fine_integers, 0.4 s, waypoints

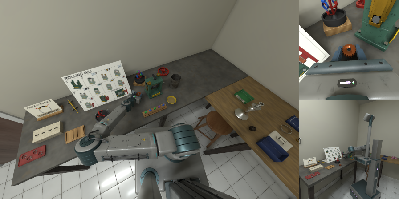R 525 203 819, 80 -37 -48, -42 -91 -1, 42. Base. Camera -7 145 1564, 53 -4 -85, -8 -100 0
52458,20324,81937,24727,-5519,14679,4245,0,0,0

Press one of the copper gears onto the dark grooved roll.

52894,19440,88443,25981,-6878,13234,3241,-6,0,-4
